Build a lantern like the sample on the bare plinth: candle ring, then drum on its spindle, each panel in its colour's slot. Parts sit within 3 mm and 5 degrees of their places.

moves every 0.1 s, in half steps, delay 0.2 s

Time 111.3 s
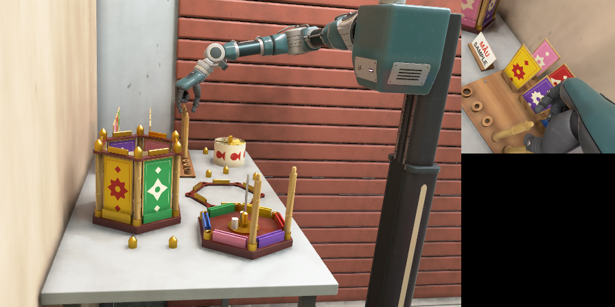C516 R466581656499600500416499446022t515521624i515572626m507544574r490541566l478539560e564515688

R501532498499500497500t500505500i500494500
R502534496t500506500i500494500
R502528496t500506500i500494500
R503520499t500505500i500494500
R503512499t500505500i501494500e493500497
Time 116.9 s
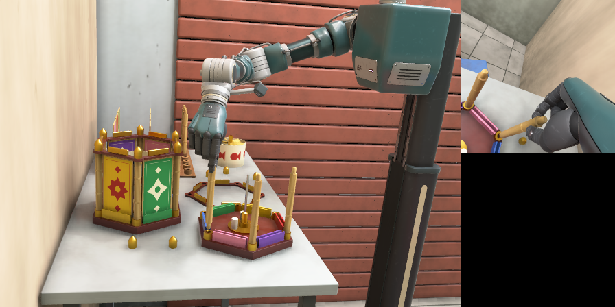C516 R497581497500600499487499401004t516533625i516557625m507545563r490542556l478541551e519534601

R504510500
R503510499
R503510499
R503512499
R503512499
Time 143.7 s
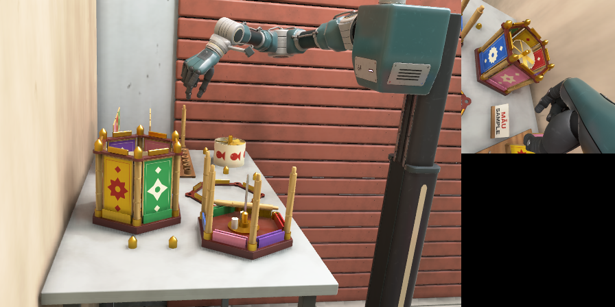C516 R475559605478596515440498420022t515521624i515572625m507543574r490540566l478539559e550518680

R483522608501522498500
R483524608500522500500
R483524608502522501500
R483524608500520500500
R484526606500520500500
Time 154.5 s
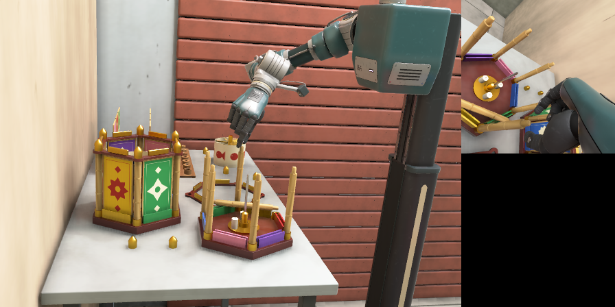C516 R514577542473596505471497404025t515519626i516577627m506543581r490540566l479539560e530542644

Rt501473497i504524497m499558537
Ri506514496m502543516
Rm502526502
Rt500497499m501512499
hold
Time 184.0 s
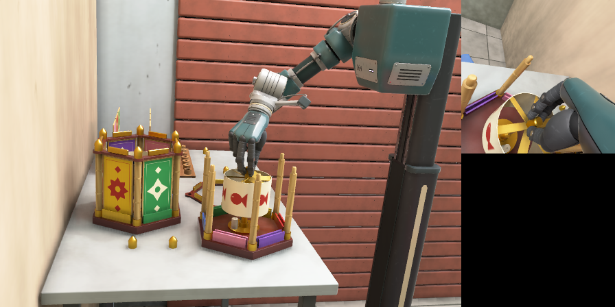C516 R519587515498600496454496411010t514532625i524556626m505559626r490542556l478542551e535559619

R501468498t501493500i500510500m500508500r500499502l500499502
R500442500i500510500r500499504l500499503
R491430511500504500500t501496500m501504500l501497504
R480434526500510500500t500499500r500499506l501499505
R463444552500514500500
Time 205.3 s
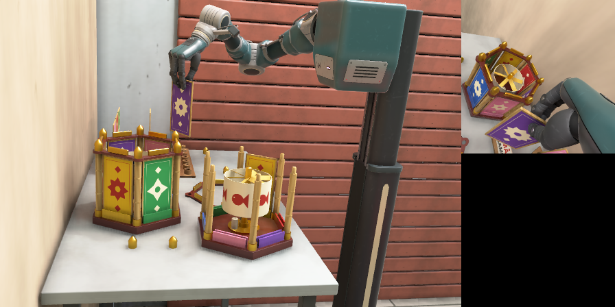C516 R475546575492600497439493421000t515538624i523552625m506553624r490543556l478542551e517535666

R575470414500468500500
R577472415501468498500
R578472413503468499500
R578474413502468501500
R577476411502468501500
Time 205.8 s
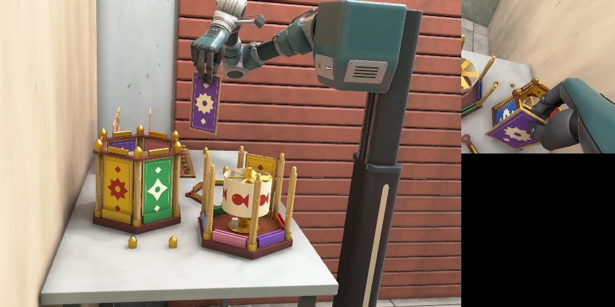C516 R494538554493600497464494407000t515538624i523552625m506553624r490543556l478542551e502536647

R577478411500468500500
R577480411500470500500
R575484410503470499500
R574486407502470501500t502512496m500494497
R572490407500468500500e480468398
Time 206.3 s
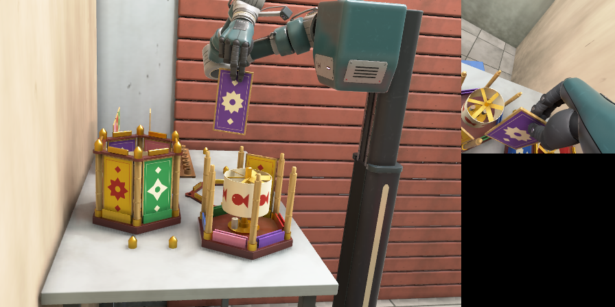C516 R511533534493600496488495401000t515538624i523552625m506553624r490543556l478542551e490532619

R570494406500470500500e484458409
R568498405500470500500e495464404
R567502402500470500500
R565514402500470500500e512482405
R562524405500472500500e505452426
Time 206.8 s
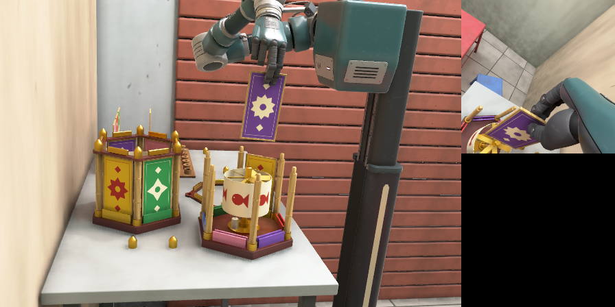C516 R531532508494600496518497402000t515538624i523552625m507553624r490543556l478542551e487524592

R555540410500474500500e502438442
R546556422500474500500e504440454
R533578442498474499500e503454473
R517596464498476499500e503486488
R502606490498478499500e501534509
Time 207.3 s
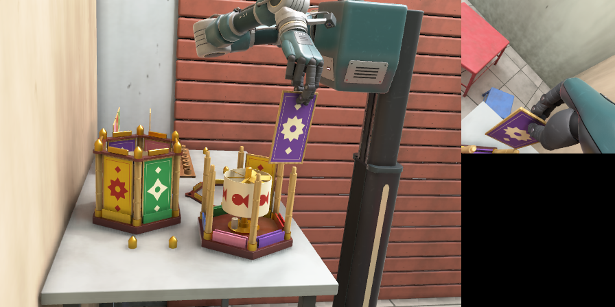C516 R544544487495600497541499409000t515538624i523552625m507553624r490543556l478542551e489510576

R492610510500478500500e503574523
R482610527500478500500e503586540
R479602535500480500500e508592549
R479584535500484500500t501512496i499494498m499494497e508576547
R486562529500488500500
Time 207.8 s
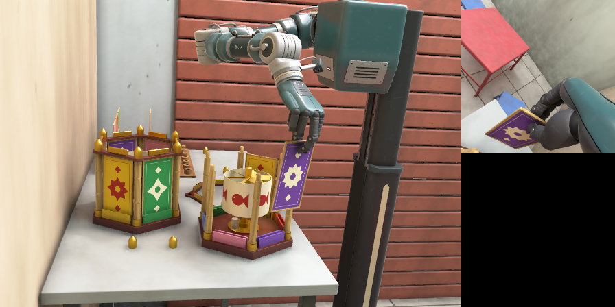C516 R542569488495600496557499418000t515538624i523552625m507553624r490543556l478542551e490526582

R494532515
R498512504500498500500
hold
hold
R502498501
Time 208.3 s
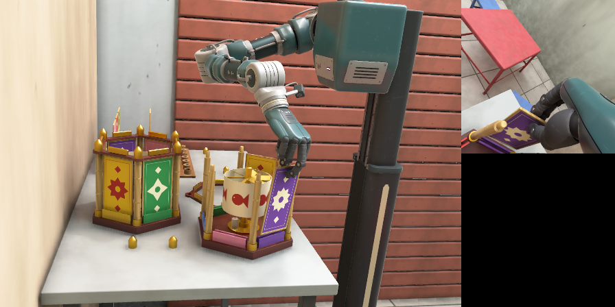C516 R540579493496600495563499422000t515538624i523552625m506553624r490543556l478542551e491532587

hold
R501500503
R498502506500502500500
R496502509501504498500
R495502511501504498500
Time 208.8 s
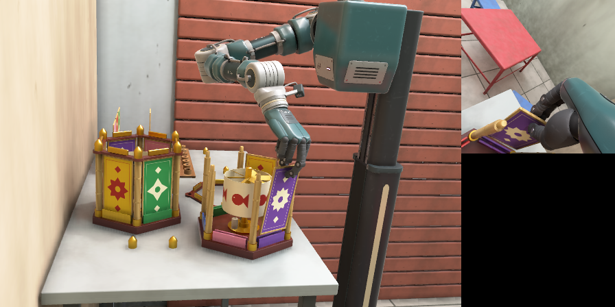C516 R539580493496600496562499422000t515538624i523552625m506553624r490543556l478542551e491532588

R496500509501504498500
R497504507
R498508504500502500500
R499512502
R500512500498500499500
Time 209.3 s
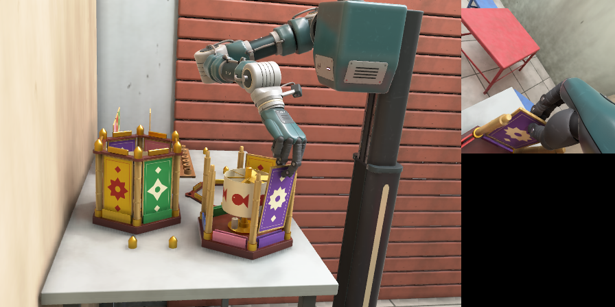C516 R538580496497600496560499420000t515538624i523552625m506553624r490543556l478542551e490533591

R502512501
R501512503498500499500
R501512503498500499500
R499508502500500496500
R497506501500500494500
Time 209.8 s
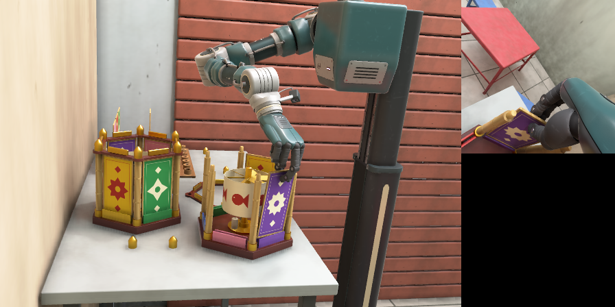C516 R537584496498600495560497420000t515538624i523552625m506553624r490543556l478542551e491535592

R495504502500500494500
R492506503499500493500
R492508503499500493500
R492510503498500495500
R495510502497500497500
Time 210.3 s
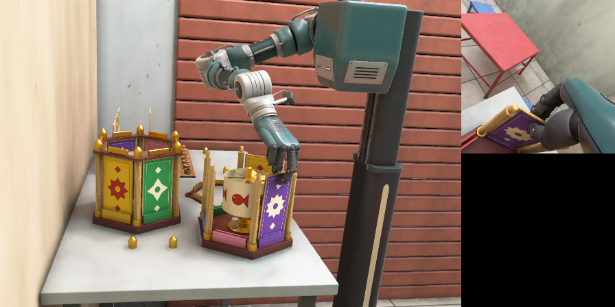C516 R536586497505600494559493420000t515538624i523552625m506553624r490543556l478542551e492537595

R497510501497500497500
R498512499
R498512499
hold
hold
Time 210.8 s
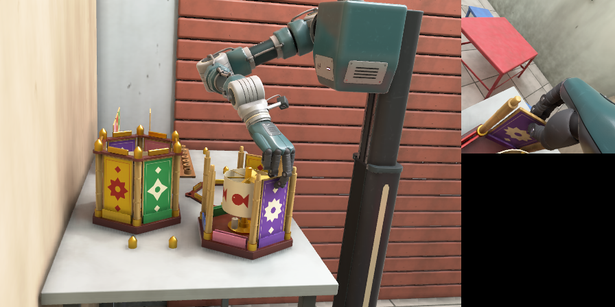C516 R534588497507600493559490420000t515538624i523552625m506552624r490543556l478542551e492540597

Rt501509497i499495498m499495497
R503500499t500503499i500498499m500498499
Rt500499500i500501500m500501500
R503498499t500499500i500502500m500502500
Rt500499500i500502500m500502500
R503492499t500498500i500503500m500503500
R503468499t500495500i500507500m500506500r500499501l500499501
R501442503500502500500t500490500i500513500m500511501r500499502
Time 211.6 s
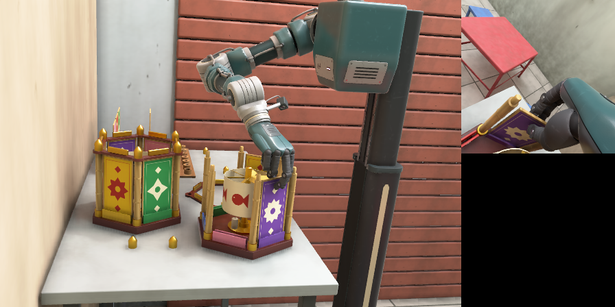C516 R534588497506600493559490420004t514535624i524554625m506555624r490543556l478542551e492539597

R490424518500510500500t501492500m500510501r500498506l501498505
R480422537500516500500t501496500r500499504l501499504
R465432561500522500500r500499506l501498504e482456573
R456446579502524501500m500501500r500499505l501498503
R447464590502526501500l500499503
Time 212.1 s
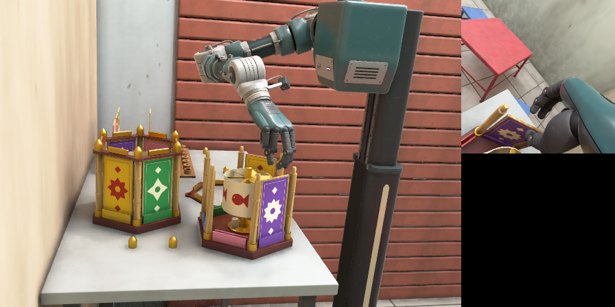C516 R531572502506600492553490416025t515527624i524567625m506567625r490541561l479540555e488530605

R447480595500528500500
R446494597501528498500
R446502597501530498500l500501501
R446506597502530501500
R446506597502530501500
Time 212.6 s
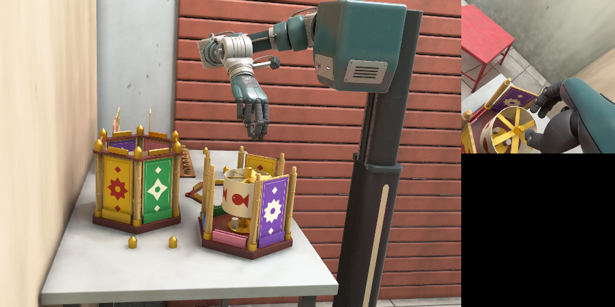C516 R515566528504599491528490405025t515527624i524567625m506567625r490540565l479539559e492526636

R446506597502532501500e559474607
R446506597503532499500
R446504597502534501500
R446504597502534501500
R446502597502534501500
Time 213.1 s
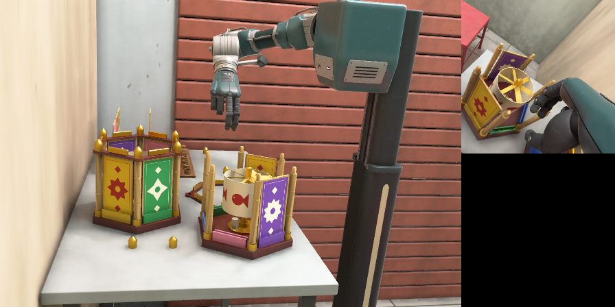C516 R501567553501600491500491400025t515527624i524567625m506567625r490540565l479539559e508521663

R446500597502534501500
R446500597500534500500
R444500596500536500500
R444500596502536501500
R447500595502536501500
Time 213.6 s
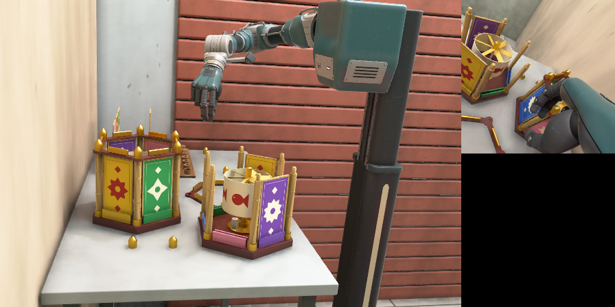C516 R486568579498600491470491405025t515527624i524567625m506567625r490540565l479539559e527514680

R446498597502534501500
R446498597502534501500
R446498597500536500500
R446500597500536500500
R446500597502534501500
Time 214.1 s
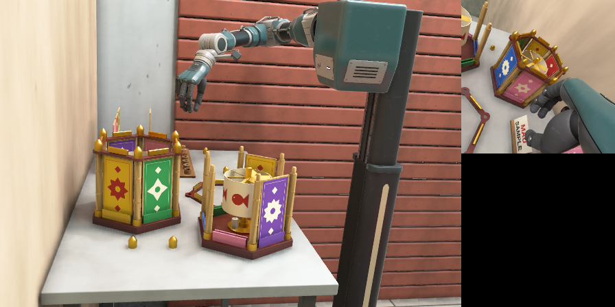C516 R471568604496600493442492419025t515527624i524567625m506567625r490540565l479539559e541508686

R446500597502534501500
R447502595502534501500
R446502597502532501500
R446504597502532501500
R446506597502532501500
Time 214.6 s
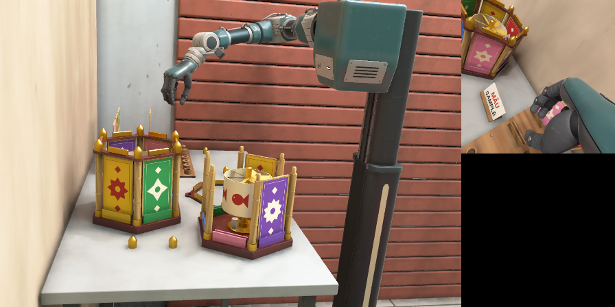C516 R456568629494600495421492439025t515527624i524567625m506567625r490540565l479539559e546505688

R447510595502530501500
R447512595502530501500
R447516595502528501500
R448522593502528501500
R449532589501526503500e467510491
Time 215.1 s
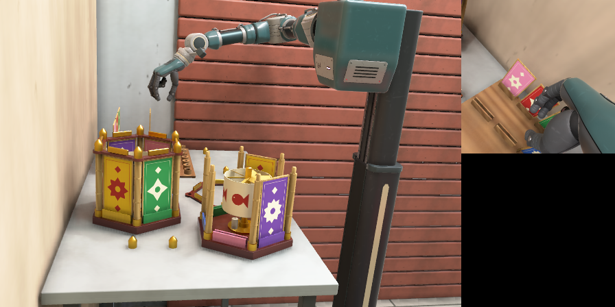C516 R441572654494600497408493463025t515527624i524567625m506567625r490540565l479539559e544507688

R453542580501524503500e462514486
R466550560502520501500
R483556536502516501500
R494536515502510501500
hold
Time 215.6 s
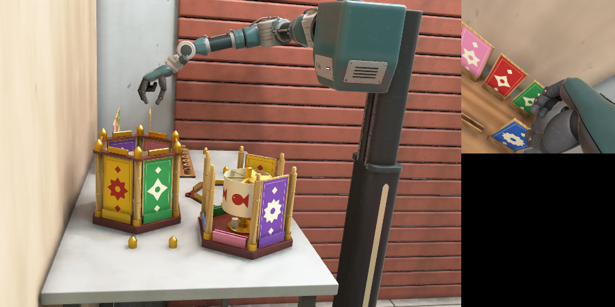C516 R431583672493600498402493481025t515527624i524567625m506567625r490540566l479539559e536511684

R502498496
hold
R502500496t500502500i500497500m500498500
R502510496t500504500i500495500m500495500
R502522496501500503500i500495500
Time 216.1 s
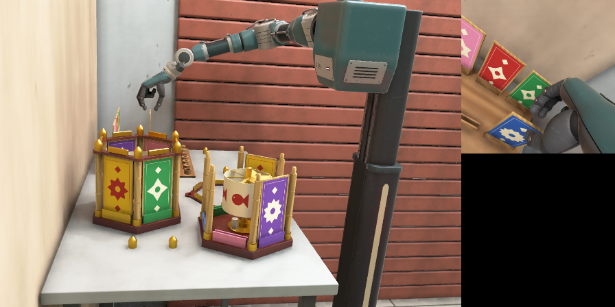C516 R430585673493600499402493483023t515528624i524566625m506566625r490540566l479539559e535511684

R502526496t500504500i500495500m500495500
R502526496i500495500m500495500
R502520496t500503500i500495500m500495500
R502514496t499503500i500494500m500495500
Rt499503500i500494500m500495500
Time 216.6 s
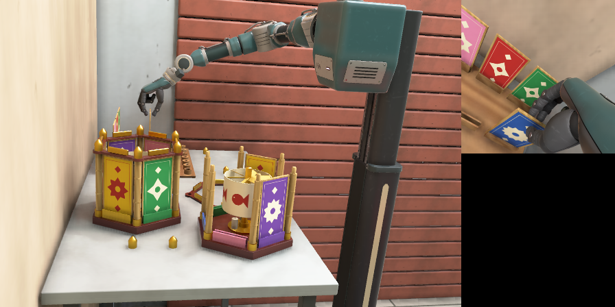C516 R430591673492600499402492483011t516532624i524558626m506559625r490540566l479539559e534514683

Rt500504500i500494500m500495500
Rt500504500m500495500
Rt500504500m500496500
R503496497t500503499i499497499m500499499
R503494497t501508497i498495498m500497498r500500498l500500498
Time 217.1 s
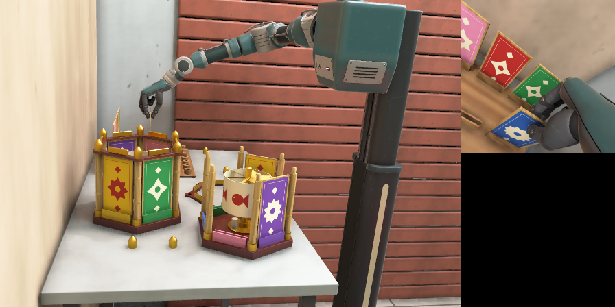C516 R430592673492600499402492483002t515536625i524552626m506552626r490540566l479539559e534514683

R503488497t502514495i498492497m499495496r500500497l501500497
R503482497
R503464497t502514495i498492497m499494497r500500497l501501497
R503448493r500500497
R503430482l500500498
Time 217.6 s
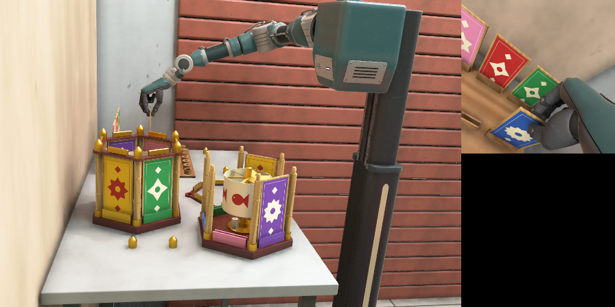C516 R430589673492600499402492483000t515537624i524551626m506552624r491540562l479539556e535513684

R506426466r500500497l500500498
R509428437
R514436410501500498500r499501497l500501498
R520448396
R529460391
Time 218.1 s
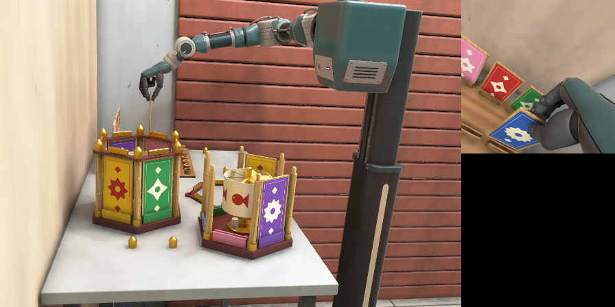C516 R431572662492600500402492483000t515537624i524551626m506552625r490540558l479540553e538508685

R541468393501500498500t501513496r500501499l500501499
R552472396
R566478404501500498500
R577484411r500502499
R585490416501500498500
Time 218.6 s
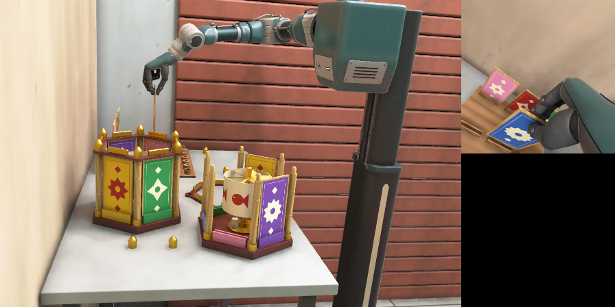C516 R444563634493600501402493483000t514537624i524551626m506552625r490542557l478542551e539507686

R585494416
R580498412502500496500
R574498407e475504492
R566502400e453510478
R557502396501500498500
